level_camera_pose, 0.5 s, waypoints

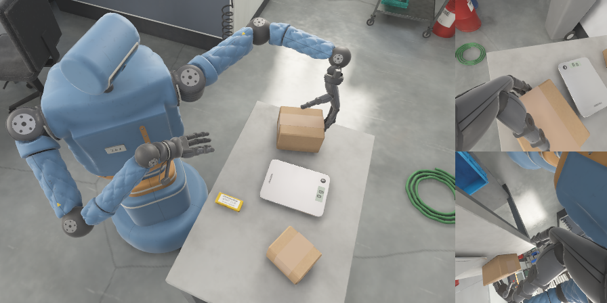R -66 826 591, 98 3 18, -15 69 71, 96, tips 17 -13 122, 29 106 123, 6 107 125, -18 107 121. L 318 833 729, -69 66 -28, -72 -61 34, 96, tips 17 13 122, 29 -107 123, 6 -109 124, -18 -108 121. Camera 940, 0 82 57, 100 0 0
R483706398598503518485569571096t500500500i500500500m500500500r500500500 L580708432431566472428439534096t500500500i500500500m500500500r500500500

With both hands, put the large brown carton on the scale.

R492716408600506506492542591096 L559708433421553469439433542096i500501500m500504501r500502501
